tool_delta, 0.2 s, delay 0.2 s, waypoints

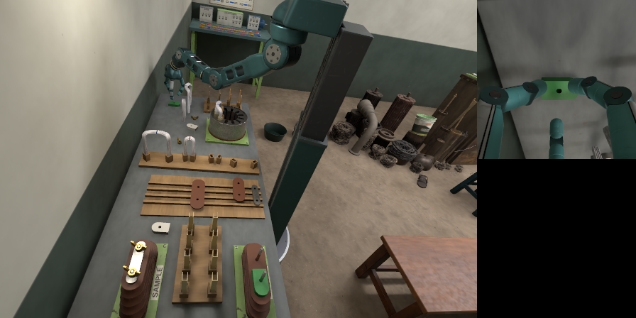R -271 635 1273, 0 100 0, 87 0 -50, 48, tips 0 -22 152, 21 12 153, -43 25 153. Base. Camera 699, 10 64 76, 99 -16 0

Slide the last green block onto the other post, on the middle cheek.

R499501514499501499499t500500500i497499499m499500500 B500500500
